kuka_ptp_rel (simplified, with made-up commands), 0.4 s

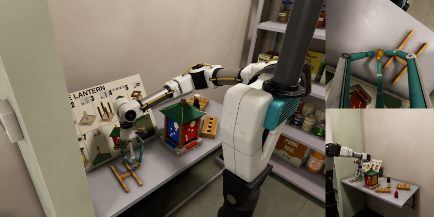R joints 73 10 -101 84 85 -79 -13, 506 59 16, -18 -2 -98, 4 100 -3, 36, tips 0 -24 199, 21 12 200, -22 12 199. Torso joints 523. Base. Camera -193 528 808, 63 -59 -50, -68 -74 1

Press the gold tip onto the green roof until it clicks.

GRIP(24.4)
SET_thumb({thumb_x 0.0, thumb_y 7.0, thumb_z 0.6})
SET_index({index_x -6.3, index_y -4.1, index_z 0.6})
SET_middle({middle_x 5.8, middle_y -3.1, middle_z 0.5})
